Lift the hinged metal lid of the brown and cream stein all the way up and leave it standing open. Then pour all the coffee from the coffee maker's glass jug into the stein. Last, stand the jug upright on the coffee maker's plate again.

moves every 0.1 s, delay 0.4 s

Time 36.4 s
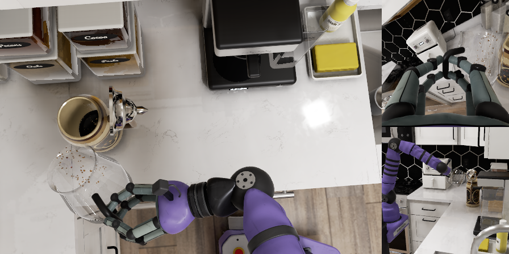C582 R477694228406525477487536592007t519490646i518513646m482511646r482488646e550634172

R543533509512500511500
R541534513511502510500
R539534517510504509500
R537533522509507508500
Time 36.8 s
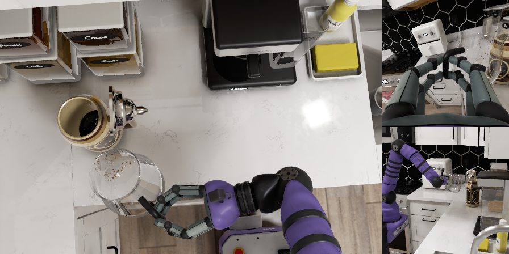C582 R494706229404515477480519596007t519490646i518513646m482511646r482488646e556638184

R536531526508508506500
R534527531506510504500
R531522535504512503500
R528517539503514502500
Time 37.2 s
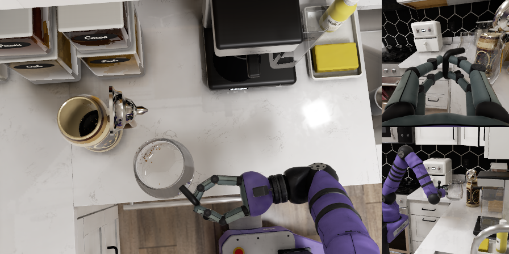C582 R511720237401505485485502599007t519490646i518513646m482511646r482488646e564648201

R526512543502515501500
R521508544501515501500
R516504542501514501500
R511501537501513500500
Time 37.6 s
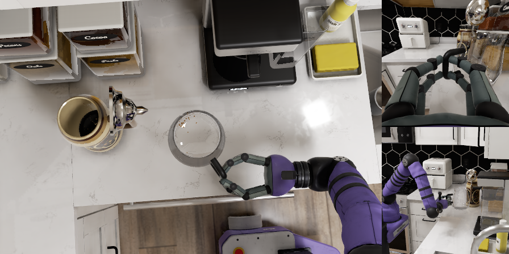C582 R525730253400501503503496600007t519490646i518513646m482511646r482488646e572658211

R507499532501511500500
R504498529501510501500
R503499528501509501500
R503499528501509500500
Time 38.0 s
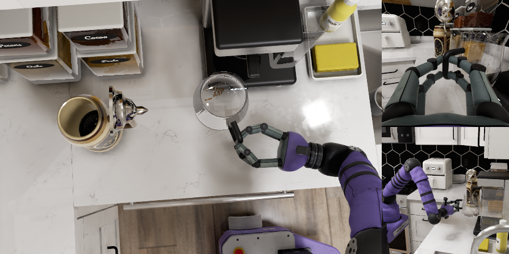C582 R533733272403501523523495597007t519490646i518513646m482511645r482488646e575663215

R502499528501509500500
R501498527501508500500
R501498525501508500500
R501500518501506501500
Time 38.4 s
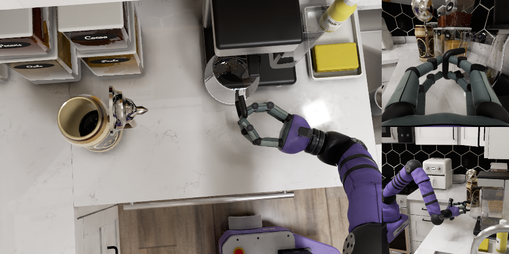C582 R535733285407501536536496593007t519490646i518513646m482511645r482488646e575665217

R501504509500503500500
R500505504499501500500
R500503501499501500500
R500501500499501500500
